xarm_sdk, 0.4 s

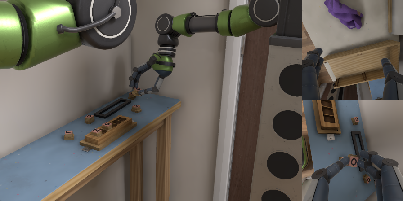R 408 -152 90, 55 38 -74, 82 -10 56, 17, tips 0 -15 144, 12 24 146, -12 16 147. L 281 727 218, 4 2 -100, 94 -33 3, 126, tips 0 75 145, 12 -74 147, -12 -74 147. Base. Camera -194 788 484, 47 -80 -37, -86 -51 0
right.set_servo_cartesian([408.1, -152.5, 89.6, 143.1, -21.7, 98.8])
right.set_gripper_position(117)
right.move_thumb(0.0, -14.7, 144.4)
right.move_index(11.5, 24.1, 146.5)
right.move_middle(-11.5, 15.5, 147.4)
left.set_servo_cartesian([281.4, 727.4, 218.5, 178.3, -1.7, 70.5])
left.set_gripper_position(850)
left.move_thumb(0.0, 75.2, 145.4)
left.move_index(11.5, -74.1, 146.5)
left.move_middle(-11.5, -74.1, 146.5)
base.move(0.0, 0.0, 0.0)

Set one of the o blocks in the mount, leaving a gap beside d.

right.set_servo_cartesian([401.0, -98.6, 89.9, 137.4, -1.0, 142.5])
right.set_gripper_position(17)
right.move_thumb(0.0, -7.9, 141.8)
right.move_middle(-11.5, 5.7, 144.1)
left.set_servo_cartesian([281.1, 727.5, 218.5, 178.2, -1.7, 70.5])
base.move(-0.1, 0.1, 0.0)
